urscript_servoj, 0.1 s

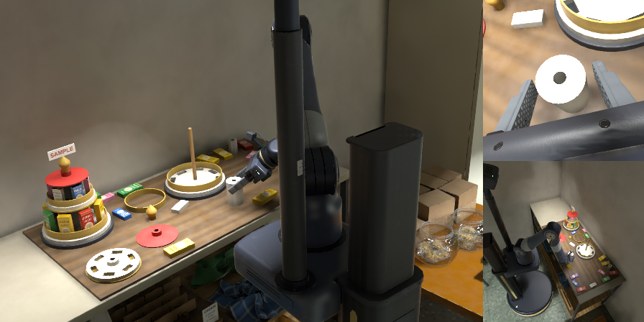R joints 31 50 111 87 48 26, 476 -54 73, 54 55 -64, 71 -70 0, 66. Torso joints 588. Base. Camera -880 810 890, 76 -50 -42, -57 -82 -6
servoj([0.5395, 0.8648, 1.9318, 1.5141, 0.8464, 0.4496])
rq_move(102)
set_torso([0.588])
set_base([0.000, 0.000, 0.0000])

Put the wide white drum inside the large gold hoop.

servoj([0.5400, 0.8755, 1.9318, 1.5234, 0.8452, 0.4350])
set_base([0.000, 0.000, 0.0001])
